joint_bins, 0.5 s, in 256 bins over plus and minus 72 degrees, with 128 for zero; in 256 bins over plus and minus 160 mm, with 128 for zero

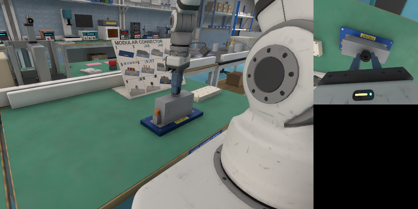R joints 27 23 126 0 31 132, 431 -186 131, 0 0 -100, -35 94 0, 31. Torso joints 529. Base. Camera 26 275 346, 67 -61 -42, -66 -75 4

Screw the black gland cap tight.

128 128 128 128 128 181 0 128 128 128 128
